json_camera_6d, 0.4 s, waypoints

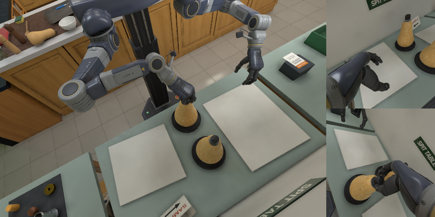R 105 -50 727, 14 47 87, 89 33 -32, 24, tips 15 27 124, 24 65 126, 6 67 125, -10 42 56, -22 42 51. L 393 -162 773, -21 56 80, -29 -82 50, 70, tips 15 -5 124, 24 -89 125, 6 -89 125, -10 -40 66, -21 -39 60. Base. Camera 866, -14 -48 -87
{"right": {"position": [0.105, -0.050, 0.727], "rotation": [0.435, -0.817, 0.377, 0.890, 0.327, -0.318], "gripper": 0.024, "thumb": [0.015, 0.027, 0.124], "index": [0.024, 0.065, 0.126], "middle": [0.006, 0.067, 0.125], "ring": [-0.010, 0.042, 0.056], "little": [-0.022, 0.042, 0.051]}, "left": {"position": [0.393, -0.162, 0.773], "rotation": [-0.935, 0.126, -0.331, -0.286, -0.820, 0.496], "gripper": 0.070, "thumb": [0.015, -0.005, 0.124], "index": [0.024, -0.089, 0.125], "middle": [0.006, -0.089, 0.125], "ring": [-0.010, -0.040, 0.066], "little": [-0.021, -0.039, 0.060]}, "base": [0.000, 0.000, 0.000]}

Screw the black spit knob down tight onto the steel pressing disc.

{"right": {"position": [0.106, -0.050, 0.726], "rotation": [0.930, -0.364, 0.048, 0.339, 0.802, -0.492], "gripper": 0.009, "thumb": [0.018, 0.045, 0.119], "index": [0.022, 0.055, 0.123], "middle": [0.006, 0.057, 0.123], "ring": [-0.010, 0.043, 0.056], "little": [-0.021, 0.041, 0.052]}, "left": {"position": [0.393, -0.162, 0.773], "rotation": [-0.935, 0.125, -0.331, -0.286, -0.820, 0.496], "gripper": 0.070, "thumb": [0.015, -0.004, 0.124], "index": [0.024, -0.089, 0.125], "middle": [0.006, -0.089, 0.125], "ring": [-0.010, -0.040, 0.066], "little": [-0.021, -0.039, 0.059]}, "base": [0.000, 0.000, 0.000]}
